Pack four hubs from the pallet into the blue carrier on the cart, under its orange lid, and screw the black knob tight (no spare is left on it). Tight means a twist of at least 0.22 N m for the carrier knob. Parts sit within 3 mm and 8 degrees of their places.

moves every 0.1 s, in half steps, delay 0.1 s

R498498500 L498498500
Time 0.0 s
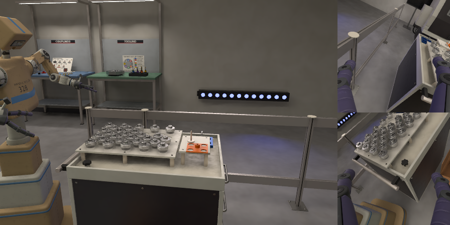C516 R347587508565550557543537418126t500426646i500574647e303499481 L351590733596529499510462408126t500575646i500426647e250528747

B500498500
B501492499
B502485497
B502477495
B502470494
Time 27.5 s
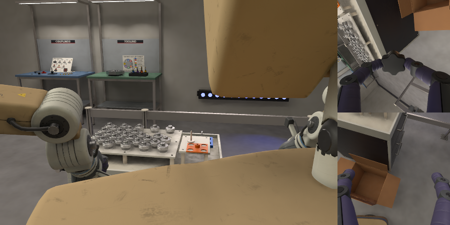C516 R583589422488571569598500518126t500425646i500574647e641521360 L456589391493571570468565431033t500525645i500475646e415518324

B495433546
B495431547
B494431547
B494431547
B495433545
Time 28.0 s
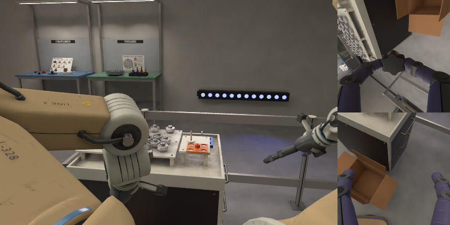C516 R595589433475571566594500535126t500425646i500574647e664521382 L476588380481571568480565427033t500525645i500475646e447518306

B495435544
B494436543
B494437543
B495441541
B495444538
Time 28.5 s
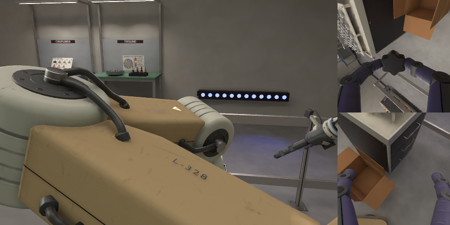C516 R605589444465571561587500550126t500425646i500574647e680521405 L496588372470571564493565424033t500525645i500475646e479518295

B495448535
B496452533
B496457529
B496462526
B497467523
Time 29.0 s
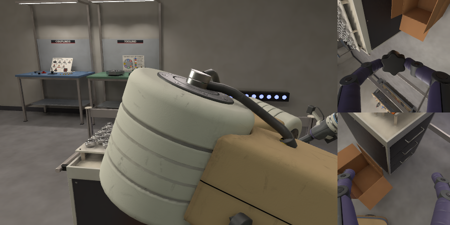C516 R610589454458571556580500560126t500425646i500574647e690521424 L511588369462571560502565424033t500525645i500475646e504518291

B498473518
B498478515
B498485510
B498490507
B499495503
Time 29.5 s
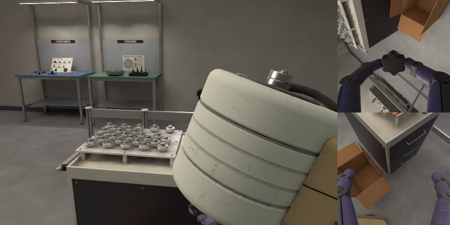C516 R612589458455571554577500564126t500425646i500574647e693521432 L517588369459571558506565424033t500525645i500475646e514518289

B501494505
B501485512
B501474520
B503464527
B504456534
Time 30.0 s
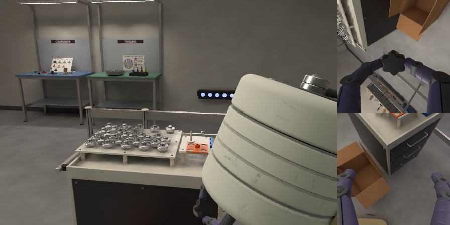C516 R612588463452571552573500568126t500425646i500574647e695522443 L522588368456571555510565425033t500525645i500475646e524518290

B504449540
B505441546
B505436549
B506434551
B506434551
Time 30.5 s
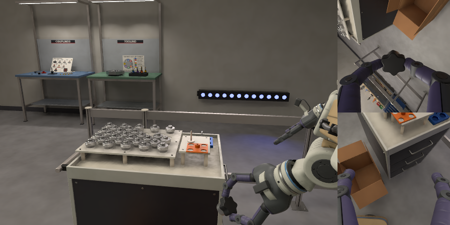C516 R609589479444571542560500580126t500425646i500574647e694522474 L537588370447571547523565428033t500525645i500475646e553518293

B505436549
B505440546
B505443544
B504452537
B503459532
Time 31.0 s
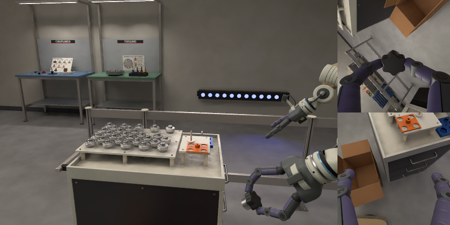C516 R604589495437571532546500589126t500425646i500574647e688521503 L551588376440571537535565432033t500525645i500475646e580518301

B502469524
B501479516
B500490508
B500494504
B501490506
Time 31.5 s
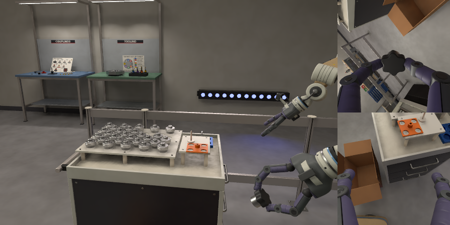C516 R601589499436571529541500591126t500425646i500574647e685521512 L555588377438571534539565435033t500525645i500475646e588518305

B502481512
B503472519
B504464524
B504457529
B505451533
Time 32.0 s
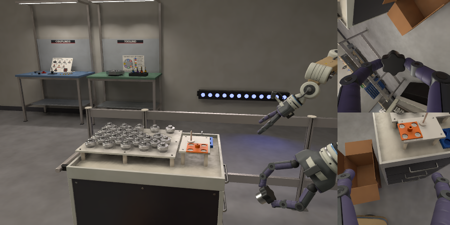C516 R598589509434571524534500594126t500425646i500574647e681522528 L562588383436571529544565438033t500525645i500475646e600518314

B506443538
B507438541
B508435543
B508434544
B508432546
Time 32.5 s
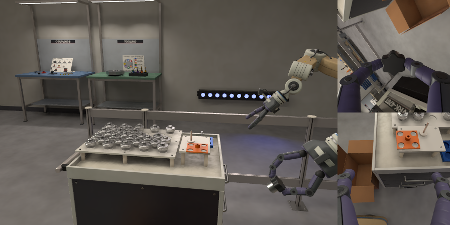C516 R589589525431571513518500598126t500425646i500574647e667522558 L573588396432571518553565445033t500525645i500475646e621518333

B508432546
B507432545
B507435543
B507439541
B506445537
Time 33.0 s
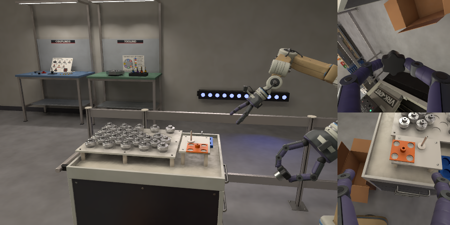C516 R577589542429571501501500600126t500425646i500574647e649521586 L583588411430571507561565455033t500525645i500475646e641518357

B505450533
B504456529
B504463524
B503473518
B502480513
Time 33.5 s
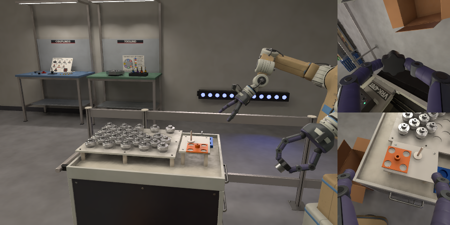C516 R568589550430571494491500600126t500425646i500574647e635521602 L587588421430571499566565461033t500525645i500475646e651518374

B501490506
B500495503
B499492505
B499485509
B498476514
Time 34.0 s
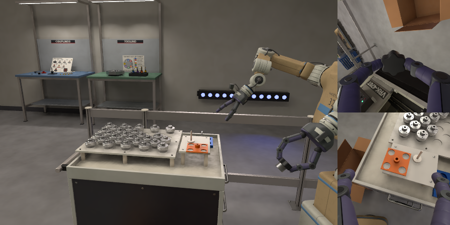C516 R566588551430571492488500599126t500425646i500574647e632521607 L589589423430571498567565464033t500525645i500475646e654518379

B498468519
B498461524
B497454528
B497447532
B497443534
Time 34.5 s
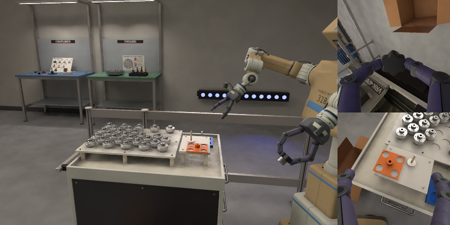C516 R560589562431571485479500598126t500425646i500574647e620522622 L595588436430571491570565470033t500525645i500475646e664518398

B497439536
B497435538
B497433540
B497433541
B497433540
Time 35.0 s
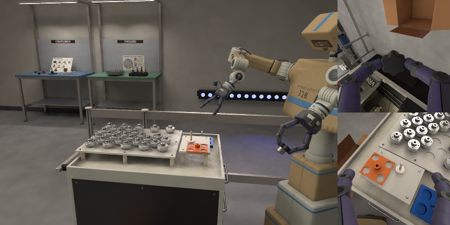C516 R549589576434571475465500594126t500425646i500574647e599521644 L602588457432571481574565481033t500525645i500475646e676518429

B497435538
B497438537
B497442535
B497445533
B498451529
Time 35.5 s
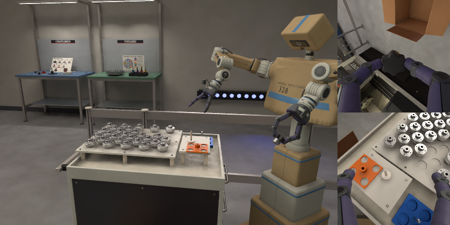C516 R536589588438571466452500588126t500425646i500574647e577521662 L606588477436571471576565491033t500525645i500475646e683518459

B498458525
B498464521
B498472516
B498480512
B499488507
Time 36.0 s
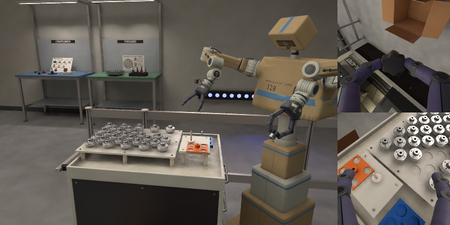C516 R529589593441571462446500584126t500425646i500574647e564521670 L607588488438571467576565497033t500525645i500475646e685518476

hold
hold
hold
hold
hold
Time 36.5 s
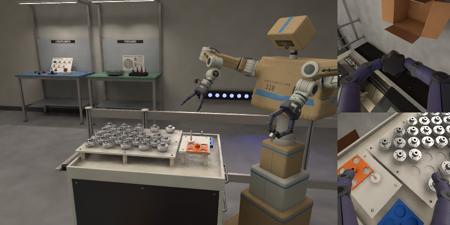C516 R529589593441571462445500584126t500425646i500574647e563521671 L607588488438571466576565497033t500525645i500475646e685518477

R484510503500502500500t500509500i500491500
R464524501500504500500t500512500i500488500
R444538500500506500500t500511500i500489500
R430548501500506500500t500508499i500490499
R422554503500508500500t500506500i500489500
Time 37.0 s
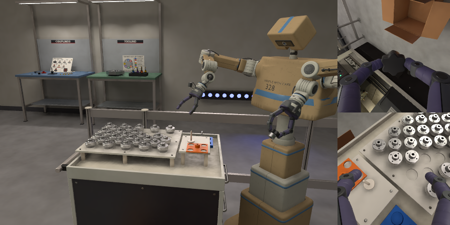C516 R517597593440572464449500586104t500439646i500560647e562528670 L607588488438571466576565497033t500525645i500475646e685518477

R420554503500508500500t500506500i500489500
R418556501498508500500t500506500i500488500
R420554501498508502500t500507500i500489500
R422554503500508502500t500507500i500489500
R426552501500506502500t500508500i500488500
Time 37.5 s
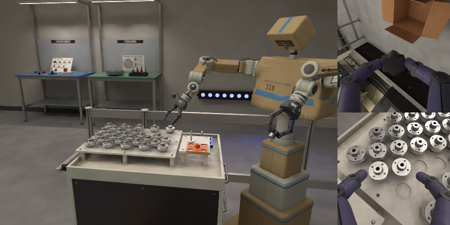C516 R494613593438572470456500590077t500449646i500543647e560539661 L607588488438571466576565497033t500525645i500475646e685518477

R442538500498506502500t500508500i500488500
R464522501t500508500i500488500
R484510501t500508500i500495500
Rt500511500i500495500
Rt500512500i500497500
